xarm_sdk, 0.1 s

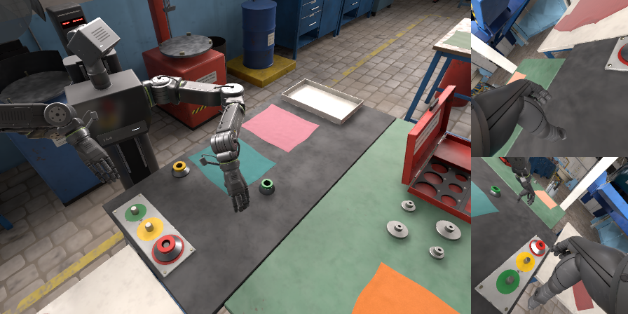R 401 -89 1061, 0 0 -100, 94 35 0, 81, tips 13 -10 103, 18 89 104, 3 90 105, -11 90 102, -24 88 86. L 626 231 928, 0 0 -100, -99 17 0, 59, tips 13 -4 105, 17 -75 106, 3 -75 105, -11 -76 102, -23 -77 91. Base. Camera 1118 -9 1659, -64 33 -69, 50 86 -4
right.set_servo_cartesian([401.4, -88.7, 1060.9, 179.9, -0.2, 110.2])
right.set_gripper_position(850)
right.move_thumb(12.6, -10.4, 103.3)
right.move_index(17.7, 89.0, 104.3)
right.move_middle(3.3, 89.6, 105.3)
right.move_ring(-10.5, 89.9, 102.2)
right.move_little(-23.7, 87.9, 85.8)
left.set_servo_cartesian([626.4, 231.2, 928.4, 180.0, -0.1, -99.9])
left.set_gripper_position(618)
left.move_thumb(12.8, -3.9, 104.8)
left.move_index(17.4, -74.7, 105.7)
left.move_middle(3.0, -75.5, 105.4)
left.move_ring(-10.5, -76.0, 102.2)
left.move_little(-23.2, -77.2, 91.0)
base.move(0.0, 0.0, 0.0)

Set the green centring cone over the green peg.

right.set_servo_cartesian([401.3, -89.5, 1060.8, 179.9, -0.2, 110.2])
right.move_thumb(12.5, -10.3, 103.3)
left.set_servo_cartesian([626.2, 230.3, 928.7, 180.0, -0.1, -99.9])
left.set_gripper_position(622)
left.move_thumb(12.9, -3.6, 104.8)
left.move_middle(3.1, -75.7, 105.5)
left.move_ring(-10.5, -76.2, 102.2)
left.move_little(-23.2, -77.3, 91.2)
base.move(-12.7, 53.4, 1.1)
